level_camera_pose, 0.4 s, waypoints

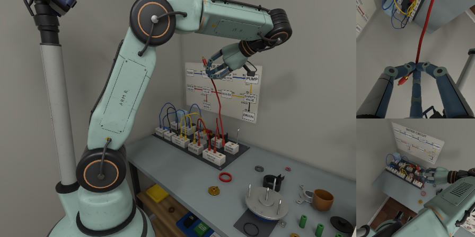R 120 111 728, -61 54 58, -68 1 -73, 2, tips 0 -8 147, 7 6 146, -6 7 147. Base. Camera 590, -2 38 93, 100 5 0
R530528432439554558432501427002t500500500i500500500m500500500 B500500500

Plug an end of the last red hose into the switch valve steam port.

R530528432439554558432501427022t500524485i475484479m524483480 B500504500
